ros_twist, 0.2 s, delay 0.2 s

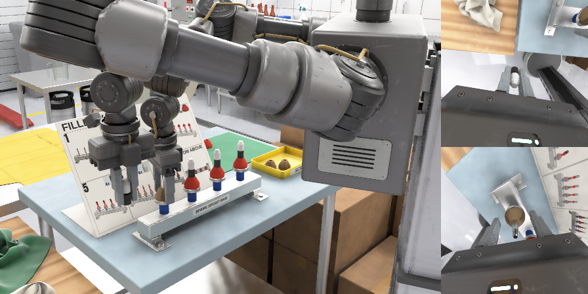R 479 58 113, 1 0 -100, 75 -66 0, 62. L 445 269 213, 0 0 -100, -54 -84 0, 17. Base. Camera -2 928 615, 34 -87 -36, -93 -36 0

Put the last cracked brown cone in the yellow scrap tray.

right_twist: {linear: {x: 0.000, y: -0.002, z: -0.001}, angular: {x: 0.01, y: -0.02, z: 0.00}}
right_gripper: {position: 0.025}
left_twist: {linear: {x: 0.000, y: 0.000, z: 0.000}, angular: {x: 0.00, y: 0.00, z: 0.00}}
left_gripper: {position: 0.008}
cmd_vel: {linear: {x: 0.000, y: 0.000}, angular: {z: 0.00}}
